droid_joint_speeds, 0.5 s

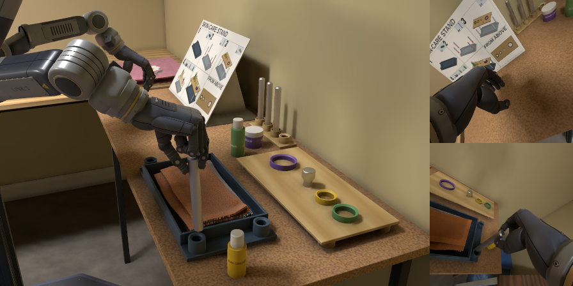R joints -4 -24 60 115 52 -60 -40, 303 -445 187, 24 -6 -97, 94 -25 25, 5, tips 16 32 124, 16 60 125, 7 45 62, -10 43 56, -22 42 51. L joints 10 -19 9 114 16 -60 -22, 361 261 112, 0 0 -100, -100 1 0, 34, tips 15 -22 125, 21 -71 125, 4 -72 125, -13 -72 122, -28 -74 109. Torso joints 710. Base. Camera 101 -1065 521, 33 85 -41, 93 -37 -1

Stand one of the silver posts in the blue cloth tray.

[-0.04, 0.03, -0.04, -0.12, -0.11, 0.05, -0.01, 1.00, 0.000, 0.000, 0.000, 0.000, 0.000, 0.000, 0.000, 0.000, 0.000, 0.000, 0.000, 0.000, 0.000, 0.000, 0.000, 0.00, 0.00, 0.00, 0.00, 0.00, 0.00, 0.00, 0.64, 0.000, 0.000, 0.000, 0.000, 0.000, 0.000, 0.000, 0.000, 0.000, 0.000, 0.000, 0.000, 0.000, 0.000, 0.000, 0.000, 0.000, 0.000, 0.000]
